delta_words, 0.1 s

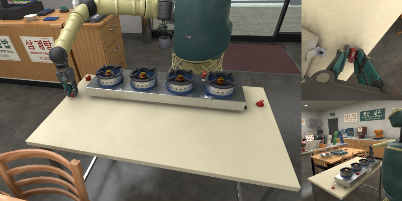R -496 636 910, 0 100 0, -100 0 -4, 25. Base. Camera 665, -4 62 78, 100 6 0

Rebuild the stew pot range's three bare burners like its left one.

R right 0 close 25 B500500500
